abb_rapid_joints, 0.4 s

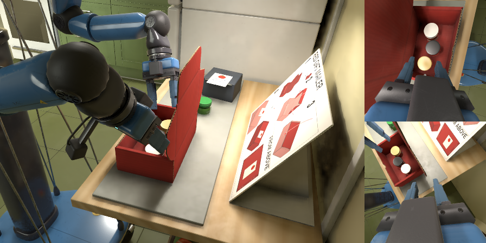R joints 11 8 106 37 -105 -69, 507 -165 203, 19 56 -81, 95 -32 0, 41. L joints -4 -12 115 26 -81 -83, 423 93 122, 30 -46 -84, -95 -10 -29, 54. Torso joints 795. Base. Camera 703 -573 547, -26 79 -56, 94 34 4
T_ROB_R: MoveAbsJ [10.7,8.1,106.4,37.1,-105.3,-69.1], vmax, fine, tool0;
T_ROB_R: g_MoveTo 41.3;
T_ROB_L: MoveAbsJ [-4.2,-12.3,114.6,26.3,-81.4,-83.3], vmax, fine, tool0;
T_ROB_L: g_MoveTo 54.5;
Set_torso [795.4];
Set_base [0.0,0.0,0.0];

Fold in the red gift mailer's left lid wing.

T_ROB_R: MoveAbsJ [10.6,8.2,106.3,36.9,-105.2,-69.1], vmax, fine, tool0;
T_ROB_L: MoveAbsJ [13.4,-11.6,122.4,27.3,-92.2,-80.7], vmax, fine, tool0;
T_ROB_L: g_MoveTo 43.5;
